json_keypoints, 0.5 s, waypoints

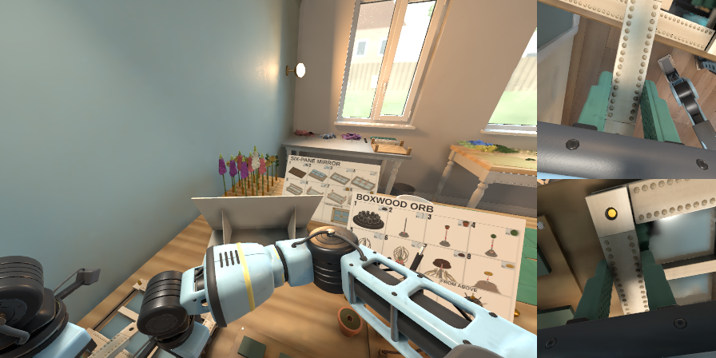R 447 43 35, 0 0 -100, 70 72 0, 29. L 459 202 134, 0 1 -100, -64 -77 0, 29. Base. Head -24 26. Camera 200 -38 567, 82 -37 -44, -41 -91 0
{"right": {"points": [446.6, 42.5, 154.9, 429.8, 25.3, 34.8, 463.8, 60.2, 34.9]}, "left": {"points": [459.6, 201.6, 254.2, 443.6, 183.7, 134.1, 474.8, 221.2, 134.3]}, "base": [0.0, 0.0, 0.000], "head": [-0.423, 0.456]}

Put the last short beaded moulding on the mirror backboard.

{"right": {"points": [446.2, 42.2, 145.0, 439.8, 35.7, 25.0, 453.9, 50.0, 25.1]}, "left": {"points": [459.4, 201.9, 254.6, 452.6, 194.5, 134.6, 465.5, 209.9, 134.6]}, "base": [-0.1, 0.0, 0.000]}
